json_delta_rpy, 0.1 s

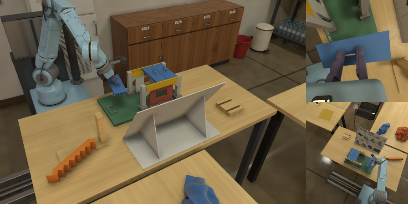R 472 256 189, 8 49 -87, 99 -16 0, 26. Base. Camera 1395 -99 809, -68 41 -60, 50 86 2

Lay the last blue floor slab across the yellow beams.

{"arm": {"position": {"x": -1.7, "y": 22.5, "z": 8.2}, "rotation": {"roll": 0.0, "pitch": 0.0, "yaw": 1.2}, "grip": 0.24}}
